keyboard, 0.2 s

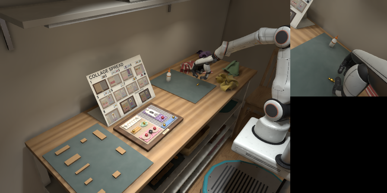R 414 727 1382, -1 100 0, -76 0 65, 3, tips 24 49 154, 26 85 157, 9 61 106, -14 57 94, -30 55 85. Base. Camera 790, 1 54 84, 100 -3 0

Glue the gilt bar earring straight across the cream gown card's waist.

> d1 f5 x1
